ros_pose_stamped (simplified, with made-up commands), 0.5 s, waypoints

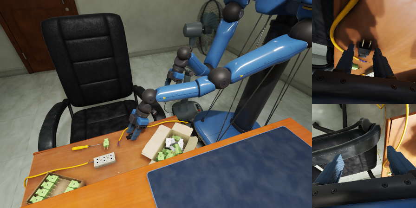R 535 -58 109, 38 13 -91, -3 99 13, 94. L 809 106 21, 49 9 -87, -19 98 0, 42. Camera 864 642 660, -25 -72 -64, -94 34 -1
right_pose: {position: {x: 0.5349, y: -0.0581, z: 0.1087}, orientation: {x: 0.000, y: 0.978, z: 0.069, w: 0.196}}
right_gripper: {position: 0.0940}
left_pose: {position: {x: 0.8093, y: 0.1059, z: 0.0212}, orientation: {x: -0.093, y: 0.961, z: 0.023, w: 0.259}}
left_gripper: {position: 0.0419}

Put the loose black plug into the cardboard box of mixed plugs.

right_pose: {position: {x: 0.5349, y: -0.0580, z: 0.1088}, orientation: {x: 0.000, y: 0.978, z: 0.069, w: 0.197}}
left_pose: {position: {x: 0.8097, y: 0.1060, z: 0.0215}, orientation: {x: -0.092, y: 0.961, z: 0.023, w: 0.258}}
left_gripper: {position: 0.0000}
